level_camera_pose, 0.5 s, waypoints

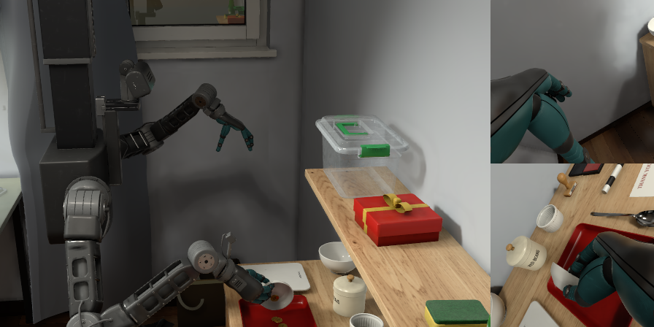R 63 919 1590, 56 41 72, 53 48 -70, 0, tips 15 39 123, 21 54 124, 4 52 124, -12 53 120. L -40 738 2258, 0 100 0, -99 0 -12, 96, tips 15 12 123, 21 -106 124, 4 -106 125, -13 -107 122. Base. Camera 1027, 0 33 94, 100 0 0
R516730648556541572553548430000t500500500i500500500m500500500r500500500 L490684814500600500401500488096t500500500i500500500m500500500r500500500 B500500500

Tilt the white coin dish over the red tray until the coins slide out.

R517729646565533568536565434000t499511496i500492497m500499499r500498499
